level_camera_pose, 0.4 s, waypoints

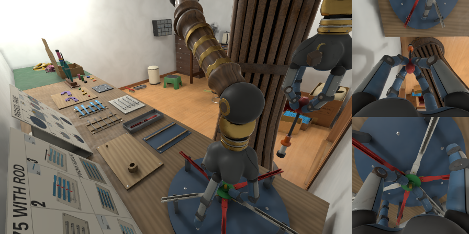R 123 429 277, 1 100 0, 69 -1 -72, 22, tips 0 -21 161, 121 0 175, 0 21 161, -121 0 175. L 354 223 405, 0 100 0, -100 0 4, 19, tips 0 18 179, 19 0 178, 0 -20 179, -19 0 179. Base. Camera 484, -2 53 85, 100 5 0
R531607319501600500569499428022t500500500i500500500m500500500r500500500 L589556351500600500400500504019t500500500i500500500m500500500r500500500 B500500500

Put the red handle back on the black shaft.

R531601320501600500569499428026t500498501i507500496m500502501r493500496 L589556351500600500400500504004t502486492i478499487m500524486r521499488
